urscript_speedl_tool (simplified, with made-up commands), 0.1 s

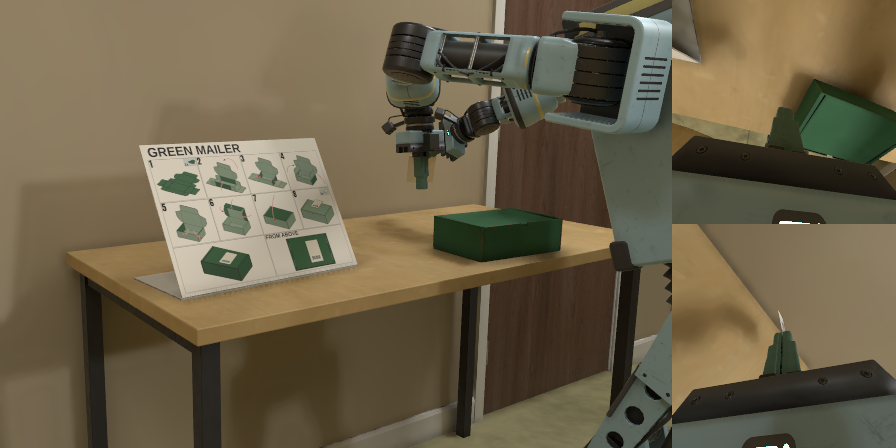R 253 182 2063, -62 51 59, 0 -75 66, 0. L 199 216 1685, 6 99 -9, 77 1 64, 0. Base. Camera 379, 0 18 98, 100 -1 0

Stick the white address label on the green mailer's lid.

right: speedl(in_tool([0.000, 0.000, 0.000, 0.00, 0.00, 0.00]), a=5)
right: rq_move(255)
left: speedl(in_tool([0.000, 0.000, 0.000, 0.00, 0.00, 0.00]), a=5)
left: rq_move(255)
set_base([-0.056, -0.034, -0.33])
